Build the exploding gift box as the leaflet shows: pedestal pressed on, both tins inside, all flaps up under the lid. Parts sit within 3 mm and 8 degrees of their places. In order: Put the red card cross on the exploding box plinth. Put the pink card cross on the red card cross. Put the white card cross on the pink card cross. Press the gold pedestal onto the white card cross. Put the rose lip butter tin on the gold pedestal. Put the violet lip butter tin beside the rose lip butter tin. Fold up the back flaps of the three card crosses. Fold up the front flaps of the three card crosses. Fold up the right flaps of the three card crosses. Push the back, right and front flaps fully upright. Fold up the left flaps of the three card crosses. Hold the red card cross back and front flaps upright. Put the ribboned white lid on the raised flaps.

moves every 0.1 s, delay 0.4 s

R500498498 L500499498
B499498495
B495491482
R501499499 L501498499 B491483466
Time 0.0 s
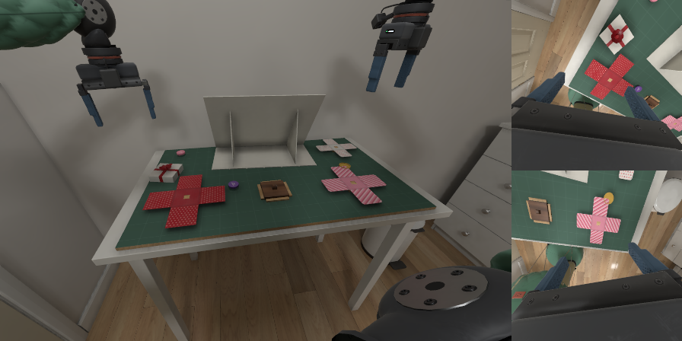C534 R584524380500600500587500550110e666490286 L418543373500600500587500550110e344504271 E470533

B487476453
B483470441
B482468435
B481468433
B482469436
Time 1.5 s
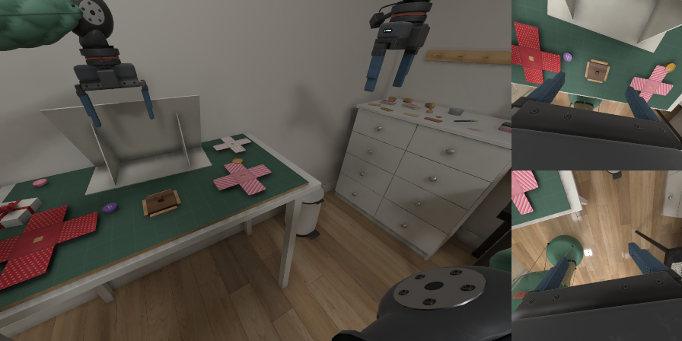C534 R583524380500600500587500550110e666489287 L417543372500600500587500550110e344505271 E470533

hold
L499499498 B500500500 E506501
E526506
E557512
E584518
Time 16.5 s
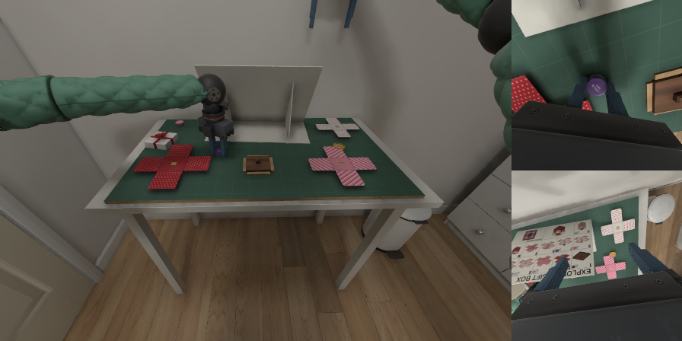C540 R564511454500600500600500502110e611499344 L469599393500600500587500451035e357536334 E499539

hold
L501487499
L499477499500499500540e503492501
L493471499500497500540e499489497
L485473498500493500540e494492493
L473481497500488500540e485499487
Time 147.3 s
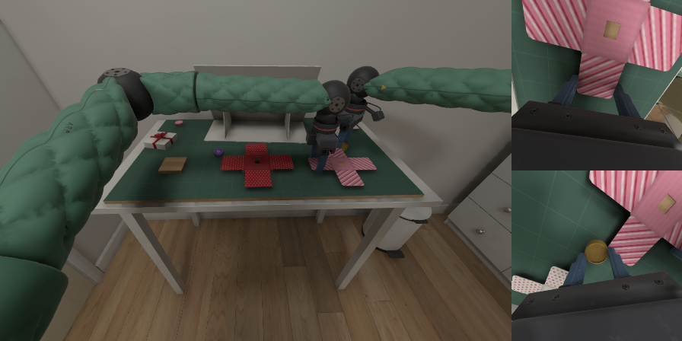C540 R582597404499600500429499430041e667528311 L551599375501600501501501400064e425537363 E499539

hold
hold
hold
hold
hold
hold
hold
hold
R510499506
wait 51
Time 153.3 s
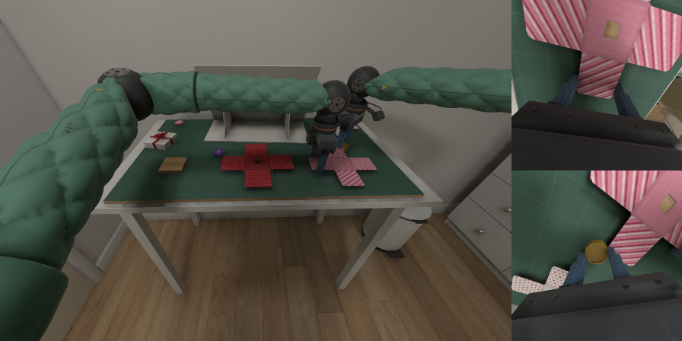C540 R582597404499600500429499430041e667528311 L551599375501600501501501400064e425537363 E499539

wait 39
R508499505
hold
hold
hold
hold
hold
hold
hold
hold
hold
hold
hold
hold
hold
hold
hold
hold
hold
hold
hold
hold
hold
hold
hold
hold
hold
hold
hold
hold
hold
hold
hold
hold
hold
hold
hold
hold
hold
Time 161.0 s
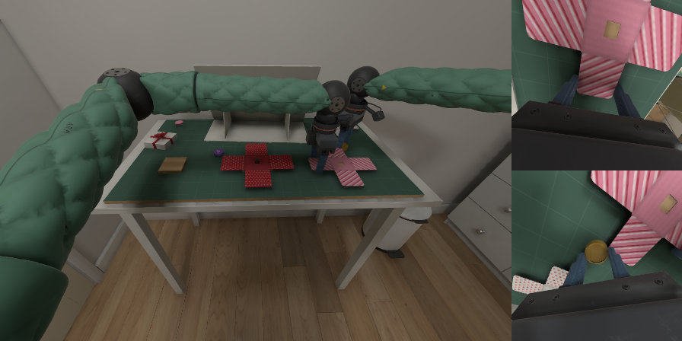C540 R582597404499600500429499430041e667528311 L551599375501600501501501400064e425537363 E499539

hold
hold
hold
hold
hold
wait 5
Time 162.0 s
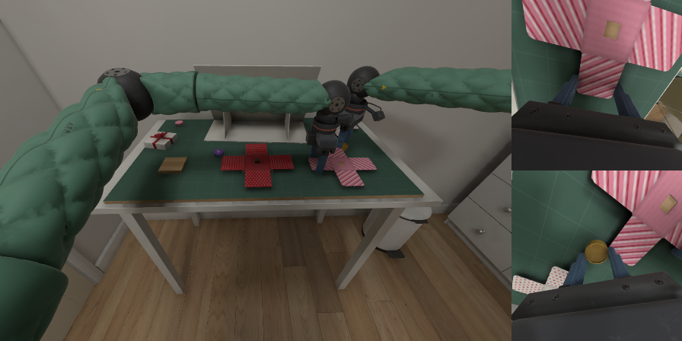C540 R582597404499600500429499429041e667528311 L551599375501600501501501400064e425537363 E499539

hold
hold
hold
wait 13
R508499505
hold
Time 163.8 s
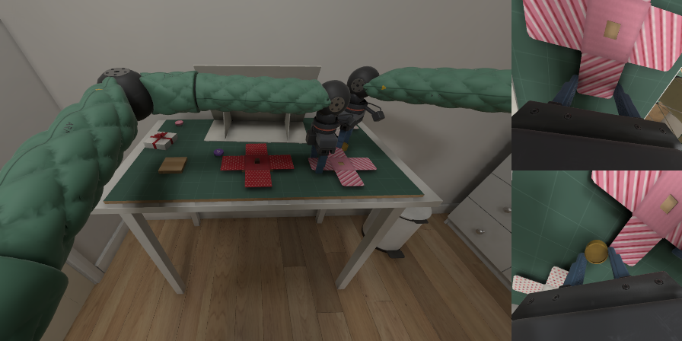C540 R582597404499600500429500430041e667528311 L551599375501600501501501400064e425537363 E499539

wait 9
R509499506
hold
hold
hold
hold
hold
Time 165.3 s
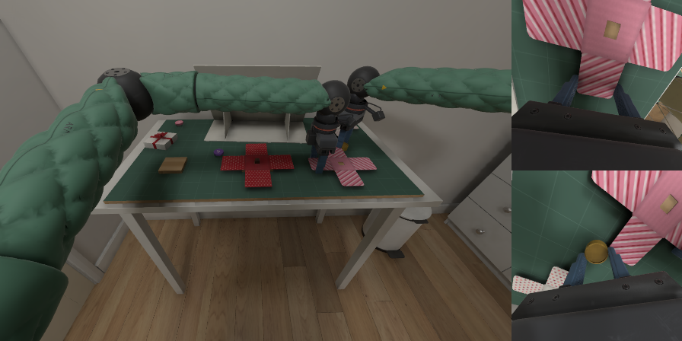C540 R582597405499600500429499430041e667528311 L551599375501600501501501400064e425537363 E499539

hold
hold
hold
hold
hold
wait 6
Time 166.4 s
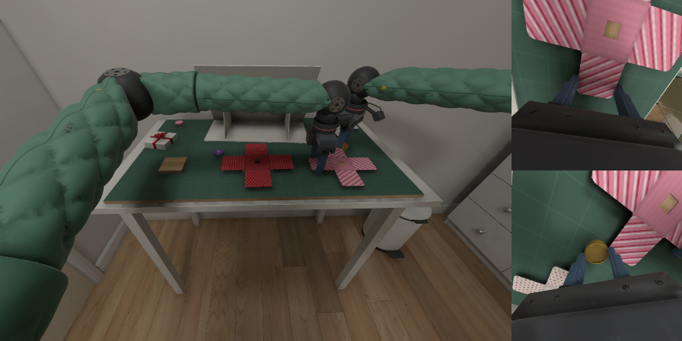C540 R582597405499600500429499430041e667528311 L551599375501600501501501400064e425537363 E499539

hold
hold
hold
hold
hold
hold
R509499505
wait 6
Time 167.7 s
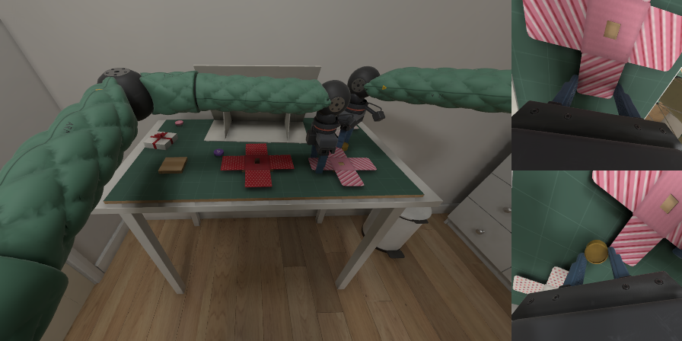C540 R582597405499600500429499430041e667528311 L551599375501600501501501400064e425537363 E499539

hold
hold
hold
hold
hold
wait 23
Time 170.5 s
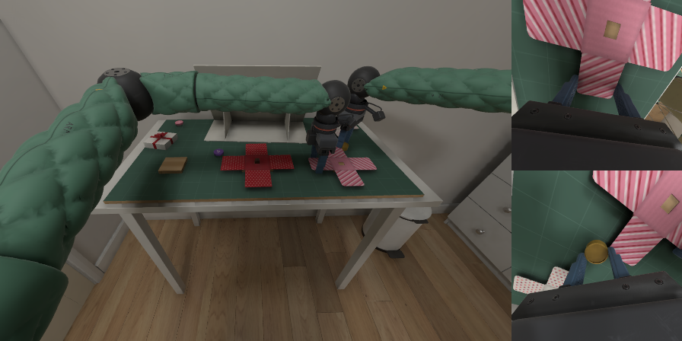C540 R582597405499600500429499430041e667528311 L551599375501600501501501400064e425537363 E499539

hold
R500499500
hold
hold
hold
hold
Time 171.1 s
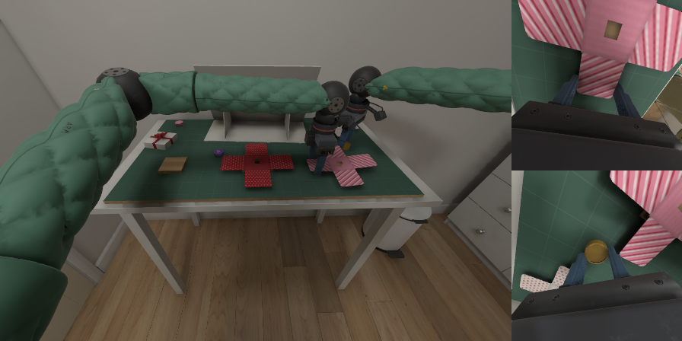C540 R585597406501600502429502430041e667528310 L549599374499600499502499400064e424537363 E499539

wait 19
R501500501499500501500 L499498499
R502500502498500502500e496501506
hold
R500499500500500500514 L499499499500500500516
hold
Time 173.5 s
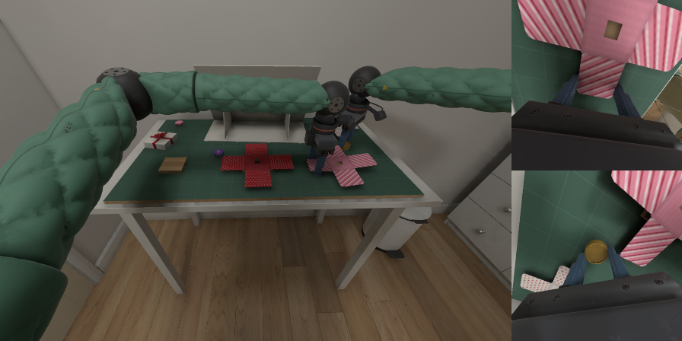C540 R585597406502600502429503430041e667528310 L549599374499600499502499400064e424537363 E499539

hold
L500498499
hold
L499498499
hold
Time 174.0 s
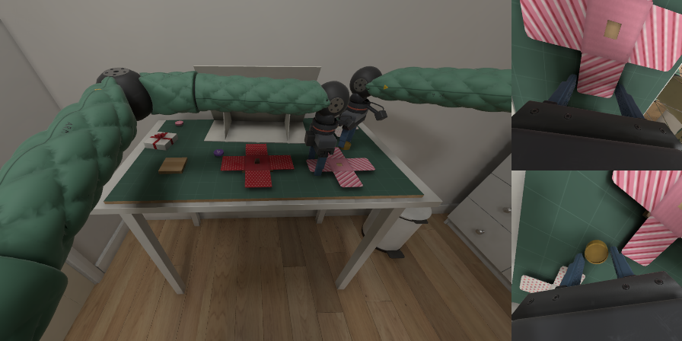C540 R586598407499600500429500430055e667528310 L549599374499600499502499400080e424537363 E499539

hold
hold
R499487499 L499491499
R499476499 L500483499
R499471499 L500474499
R499474498 L500471499
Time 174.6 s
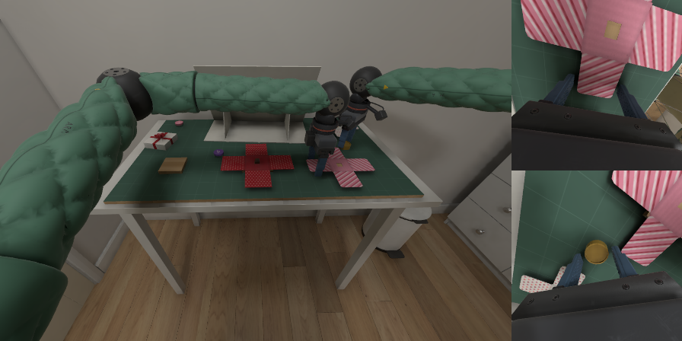C540 R585597407500600500429500430055e667527310 L549599374498600499502499400080e424537363 E499539

R499484499 L499474500
L499482500
L499490500
hold
hold
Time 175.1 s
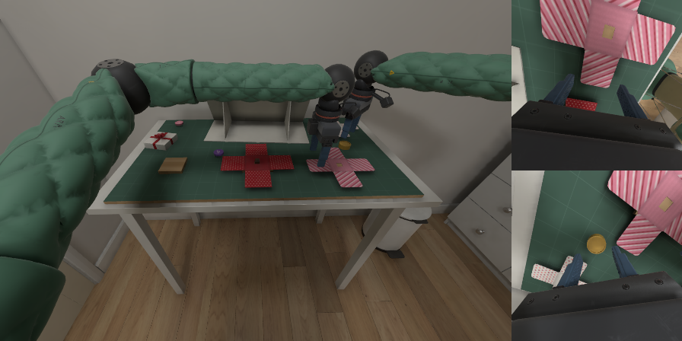C540 R585586407499600501429500430055e667525309 L549589374498600499502499400080e424533362 E499539

hold
R499497502500496499516 L501498499500497500503e506501501
R500497505500492499500 L503498501500492500500e508500501
R500498509500488500500 L506499503500487500500
R501499512500484500500 L507499504500484500500
R501498514500482500500e490502513 L508498504500482500500
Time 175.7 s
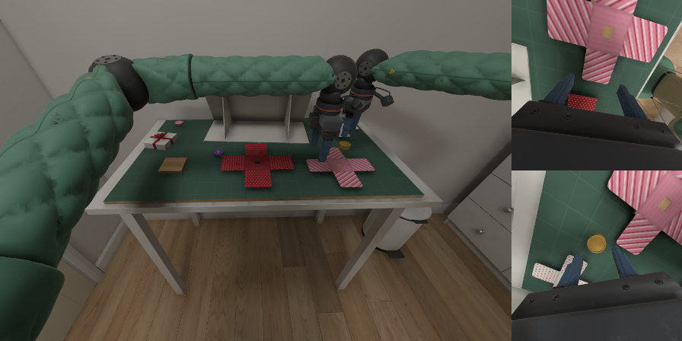C540 R585586407500600500429500430055e667524309 L549585374498600499502499400080e424531362 E499539

R500498513500481500500e490502513 L508498504501481499500
R499497512501481500500e491503512 L508498504501481499500
R500497512501482500500 L508498504500481500500
R501497512500482500500 L508498504500481500500e514500501
R500498512500481500500 L507498504501481500500e512497500
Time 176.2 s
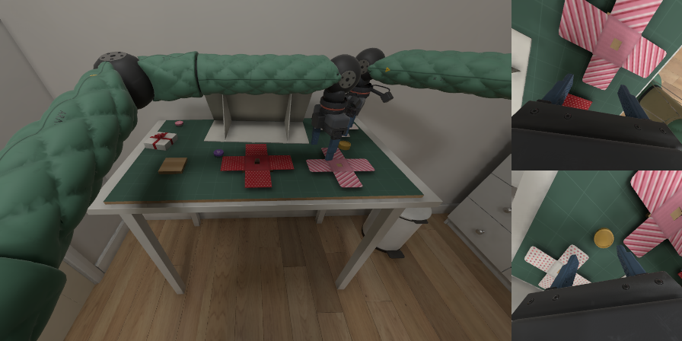C540 R586586413500600500448500414071e664524313 L553585376498600498527499404083e428529362 E499539

R499498511500481500500 L507498504501480500500
R500498511501481500500 L507498504500480500500
R500498511501482500500 L508498504500481500500
R500497511500482499500 L508498504501481499500
R500497510500481499500 L507498503501481499500
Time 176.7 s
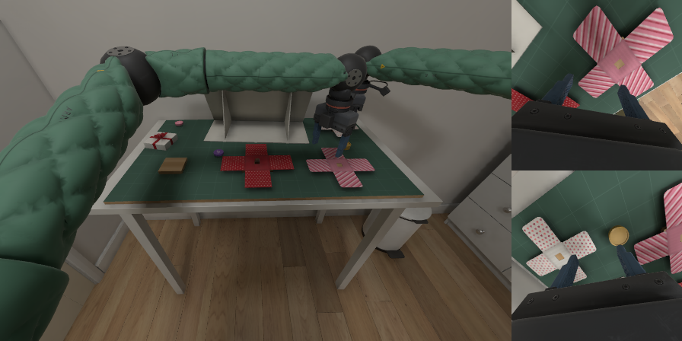C540 R587586420500600500481500402071e661525317 L557585379499600499559499419083e433526361 E499539

R500498510500481500500e490503512 L507498504500481500500e513499500
R500498510500481500500 L508498504500481500500
R500497510501481500500 L508498504501481500500
R500498511501481500500 L507499504501481500500
R500498511500481500500 L508498505501481500500
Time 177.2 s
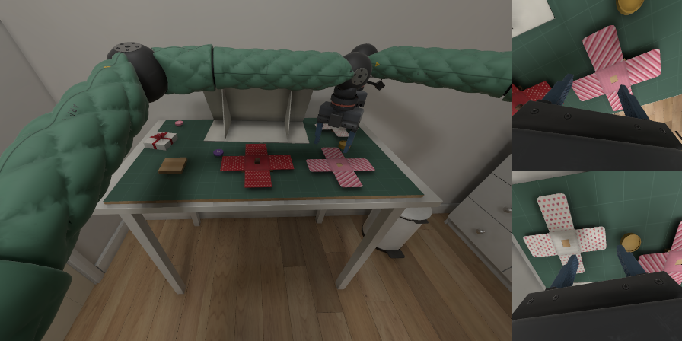C540 R587585426500600500517500401071e658526321 L562585382500600499584500446083e437525361 E499539

R500498510500482500500 L508498504500481500500
R500498510500481500500 L508498504500482499500e514502500
R500497510501481499500 L506498503501486499500e512502500
R500497510501482499500 L503497501501491500500e510502500
R500497511500482500500 L501498500500495500500
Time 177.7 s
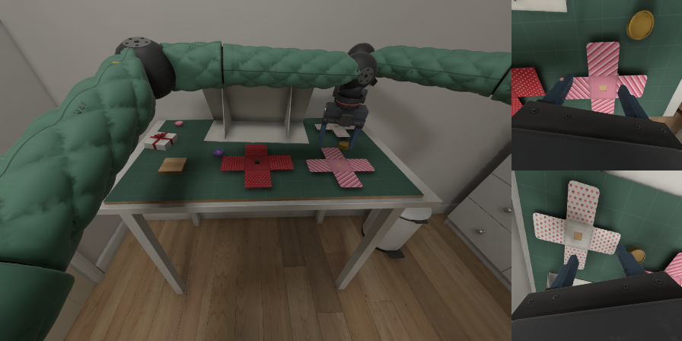C540 R587586432499600500550500413071e655527324 L567585384500600500598500479083e442523361 E499539

R500498512500481500500
R500498511500481500500e487505513
R500498511500481500500e487504512
R500497511501482500500
R500498512501482500500
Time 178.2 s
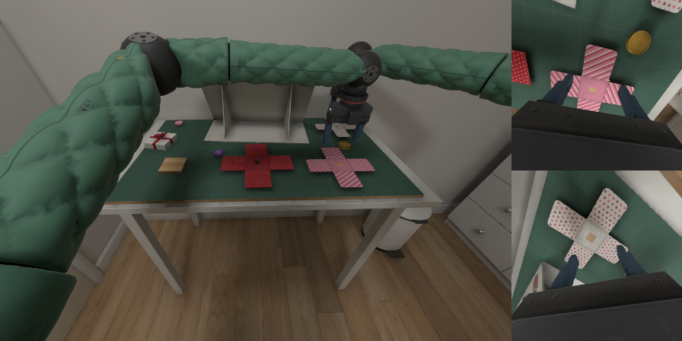C540 R588585439500600500579500439071e650529329 L570585386500600500600500502083e446521360 E499539

R500498513500481500500
R500498513500481499500
R500497513501482499500
R500497512501483500500
R500498509500487500500
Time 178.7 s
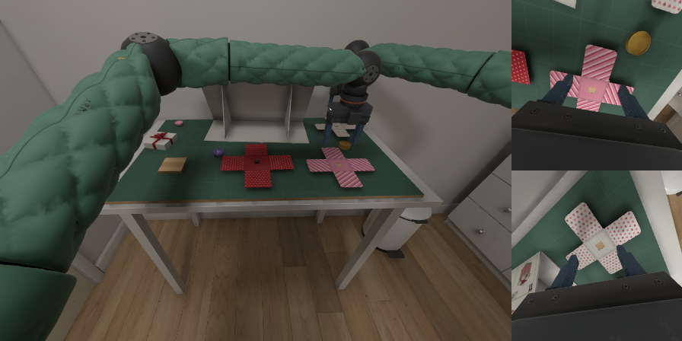C540 R589585445499600500594501467071e647529332 L570585386500600500600500502083e446521360 E499539

R500498506500491500500
hold
R499497500
hold
hold
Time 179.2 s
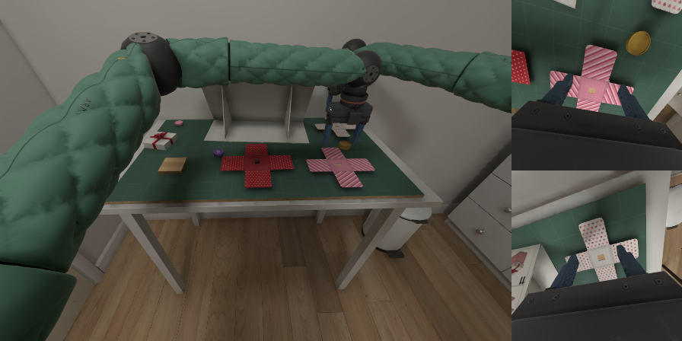C540 R589585452499600500600501498071e642531336 L570585386500600500600500502083e446521360 E499539

L498507500
R499498499500499500500 L498516500
L498523500
L499523500
L499519499e506514503
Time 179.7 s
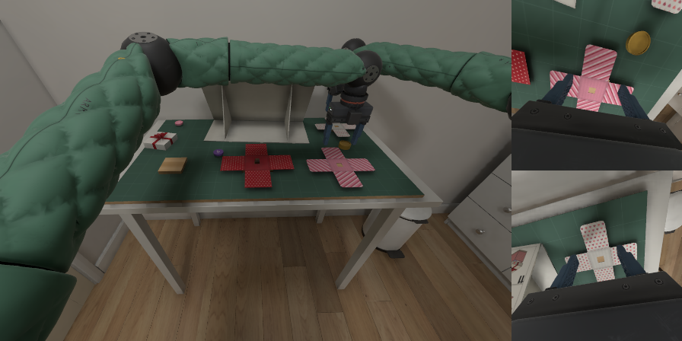C540 R589585453499600500600501502071e641531337 L570585386500600500600500502083e446521360 E499539

L499516498
L499507499
L499502499
hold
L499498499500501500477
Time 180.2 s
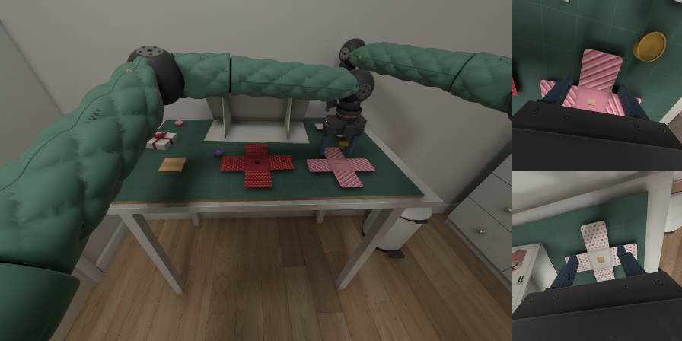C540 R589585453499600500600501503071e641531336 L569597386500600500600500502083e446527361 E499539

hold
hold
hold
hold
hold
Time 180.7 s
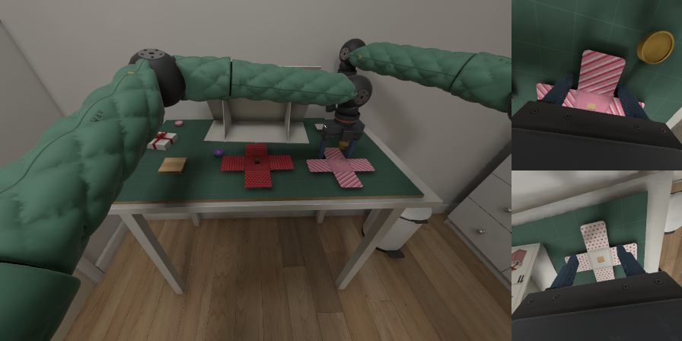C540 R589585453499600500600501503071e641531337 L569599387500600500600500501083e446528362 E499539

L500498499501500500494
hold
hold
hold
L499489499
L498479499
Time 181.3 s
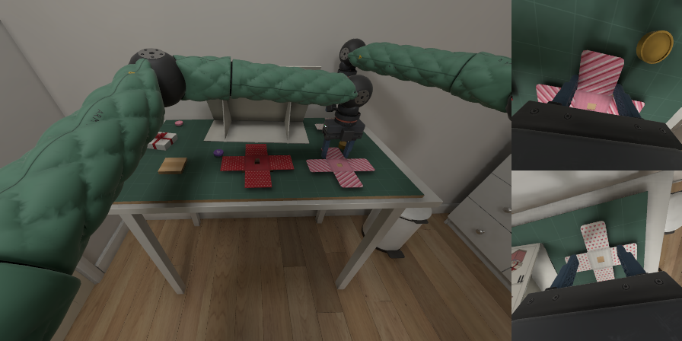C540 R589585453499600500600501503071e641531337 L570599386500600500600500501064e446528361 E499539

L492473499
L484474499
L469482501e476495499
L457492502e464499499
L447498502499499500500e456504499
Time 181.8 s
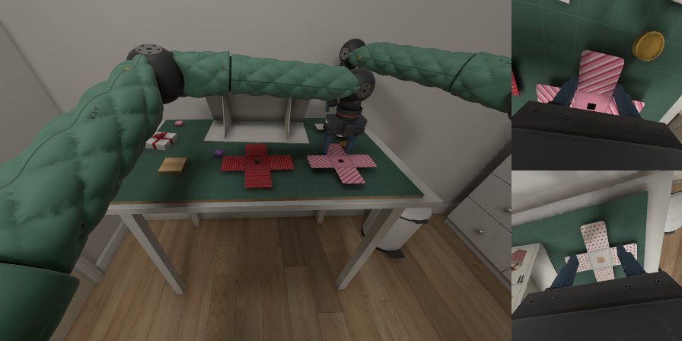C540 R589585453499600500600501503071e641531336 L569593386500600501600500501064e446526361 E499539

L445500502e455507498
L445500502e455507496
L445500502e453505493
L445499502
L445499502
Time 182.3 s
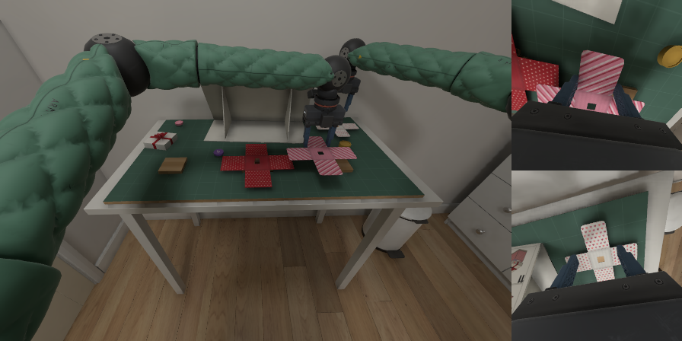C540 R589585453499600500600501503071e641531337 L549588388500600500600500502064e428521360 E499539

L445500502
L448500502e459507487
L455501501e466505488
L466502500
L481508500
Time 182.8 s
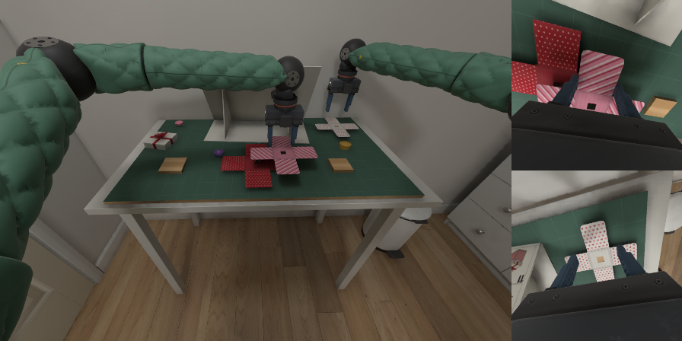C540 R590585453499600500600501503071e642531337 L517588389500600500600500502064e396523353 E499539

L493513500
L498509500
hold
hold
hold
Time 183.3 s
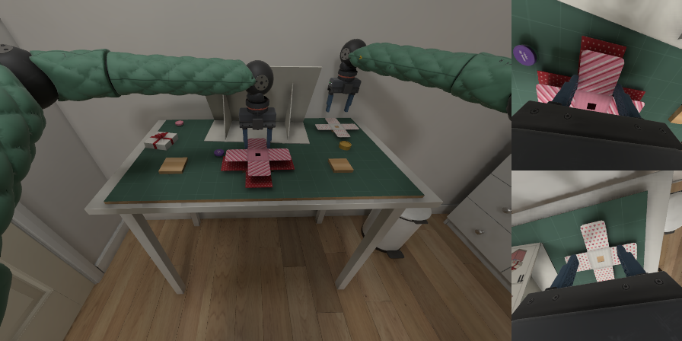C540 R590585453499600500600501503071e642531337 L503591390500600500600500502064e384525349 E499539

L500502498
L501507498500501499500
R499499499 L500509499
L499507499
L499503499
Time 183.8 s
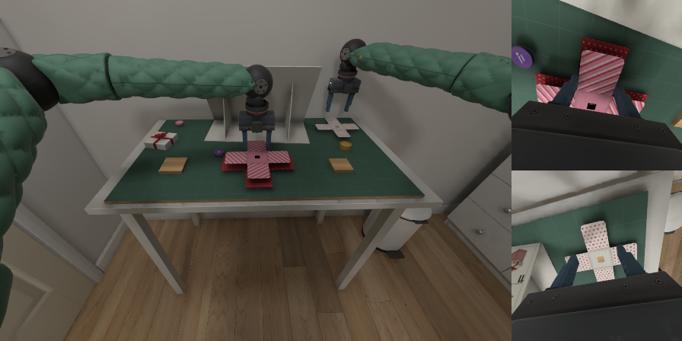C540 R590585453499600500600501503071e642531337 L502593390500600500600500502064e383526349 E499539

L499500499500500500512
hold
hold
hold
hold
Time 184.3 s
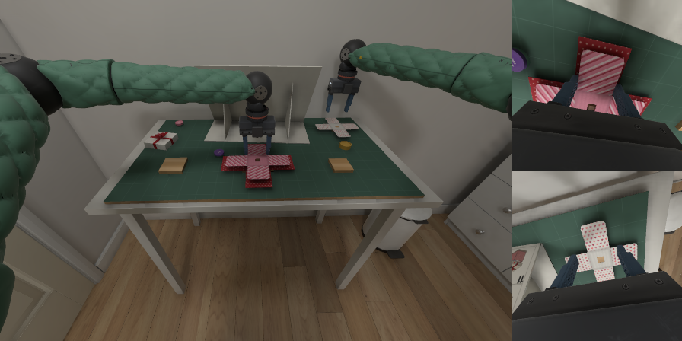C540 R590585453499600500600501503071e642531336 L503597390501600500600499501070e383528349 E499539

hold
R499507499500500499500 L499488499
R499516500500501499500 L498477499500500500477e502492499
R499522500e492511508 L491471501e497489496
R500522499 L482472504e490492493
R499520499 L466479508e477499488
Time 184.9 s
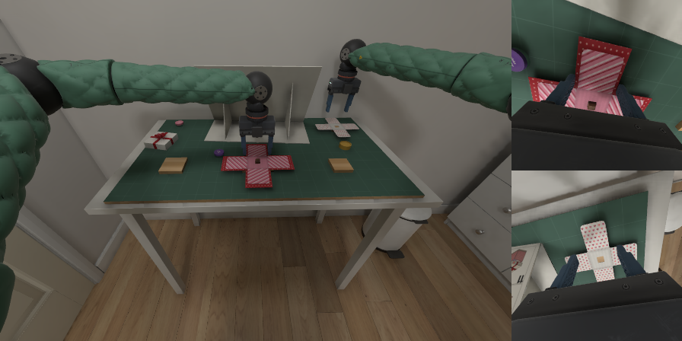C540 R590585453499600500600501503071e642531336 L502597390500600499600500501076e383528349 E499539

R499516499 L453487511e469504484
R499507499 L446493512e467506482
R499501499500500499478 L445494513
R500498499 L445493513
L445493513
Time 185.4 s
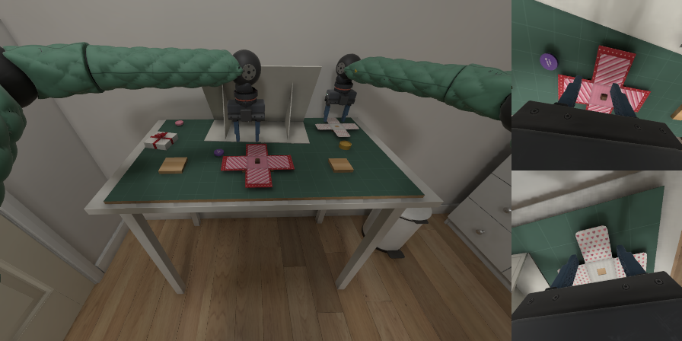C540 R590597454500600500600500502071e642535337 L492585393501600500600499501053e377523345 E499539

L446493513e474506481
L445493514501499500500e476504481
R499498499500500500494 L445493516e479506483
L447495519e484508487
L452497526500500501500e492507494
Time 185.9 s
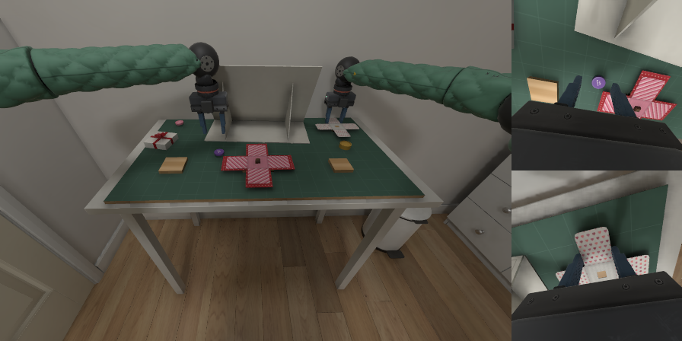C540 R590598454501600500600499502052e643536338 L463582401501600499600499501053e358526332 E499539

L456499534
L463502542
L471505546
L477506549e523508524
L479507550e527506526
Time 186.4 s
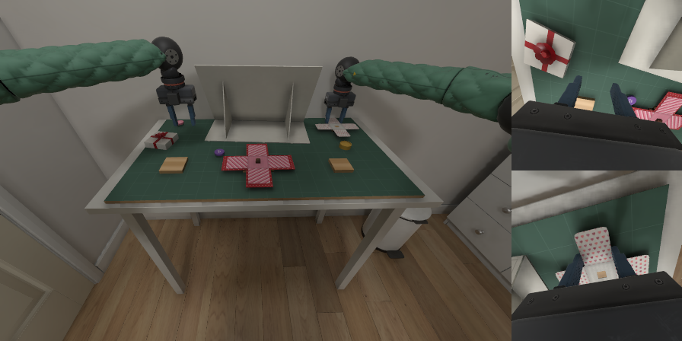C540 R590598454501600500600499502052e643536338 L433580415501600500600499502053e346528322 E499539

L480507550e530506527
L482506548
L487504538
L491503525
L495501512
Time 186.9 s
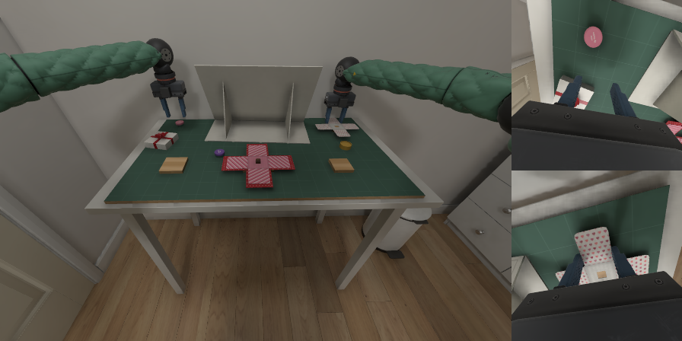C540 R590598454501600500600499502052e643536338 L420583438501600499600499502053e352530328 E499539

hold
hold
hold
hold
hold
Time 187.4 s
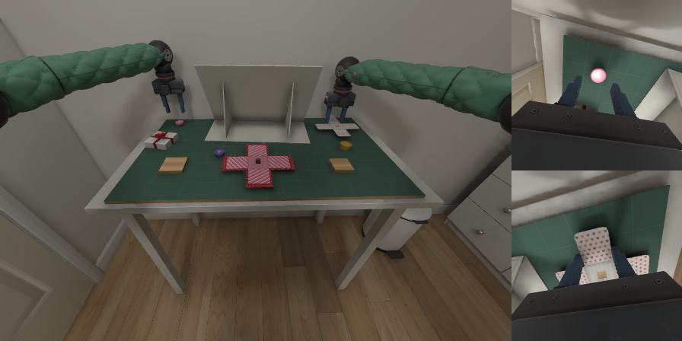C540 R590598453501600500600499502052e643536337 L414586453500600500600500502053e361533336 E499539

R500499499 L501498499
L502498499
hold
hold
hold
R500488499
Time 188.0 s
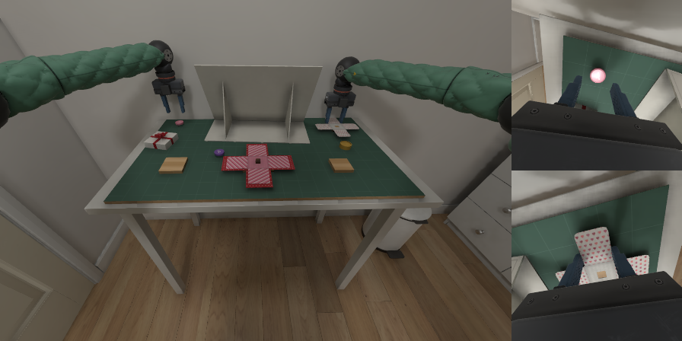C540 R590598453501600500600499502052e643536337 L414586453500600500600500502053e361533337 E499539

R500478498
R498471492
R495471482
R491477468
R488485456
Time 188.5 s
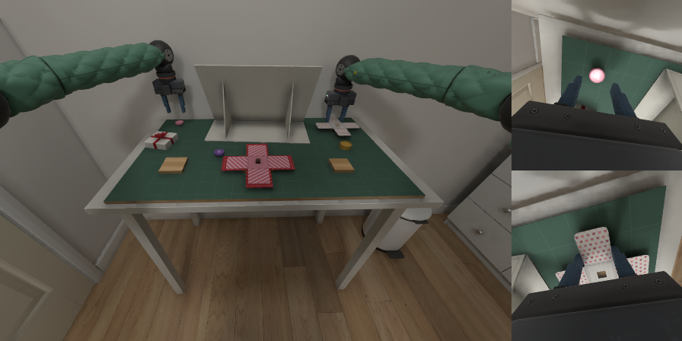C540 R590596453501600500600499502052e643535337 L415586453500600500600500502053e361533337 E499539

R487491449e520496481
R486491447
R485491447
R484491447
R484491446e515498483
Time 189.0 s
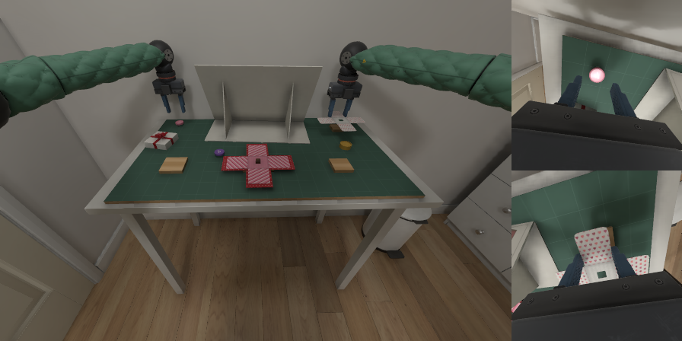C540 R586585438501600501600499502052e650530330 L415586453500600500600500502053e362533337 E499539

R482492448
R475493451
R467496456
R457500467e488496513
R450503478e479495523
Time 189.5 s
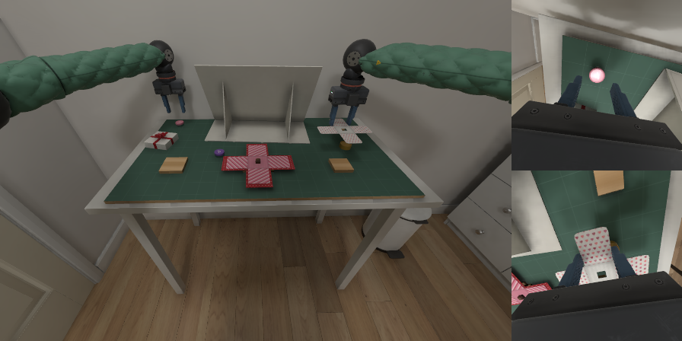C540 R578581411501600501600499502052e662527317 L415586453500600500600500502053e362533337 E499539

R446505487e470494531
R444506492e466496534
R445506494e464498534
R444506494e462499534
R447506495e462500532
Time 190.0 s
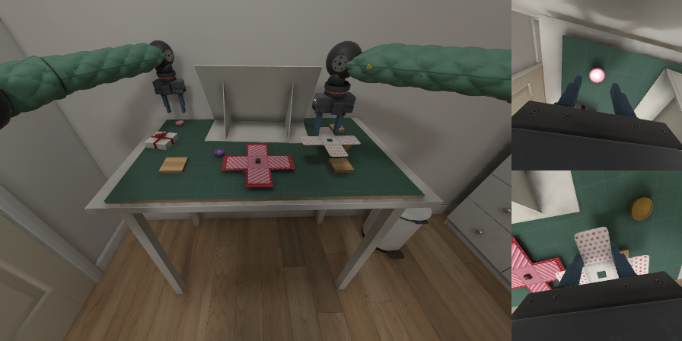C540 R557581393501600500600499502052e661525318 L415586454500600500600500502053e362533337 E499539

R446507495e459500532
R446507495e457502531
R447506495e456502529
R455506495e462504524
R467507496e471505518
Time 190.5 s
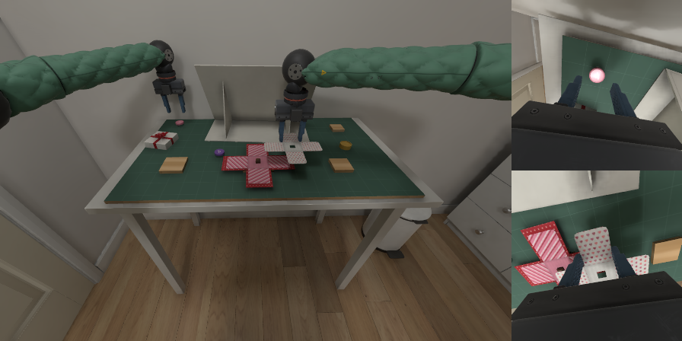C540 R528585391501600500600499502052e643522334 L415586453500600500600500502053e362533337 E499539

R481511497
R494513498
R500509499
hold
hold
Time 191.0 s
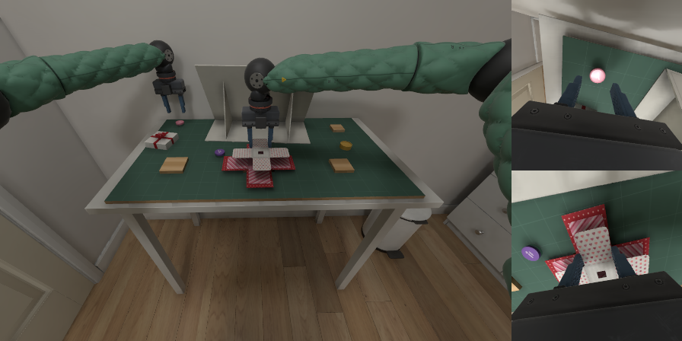C540 R504590389501600500600499502052e624521346 L415586453500600500600500502053e362533337 E499539

hold
hold
hold
R502499499
hold
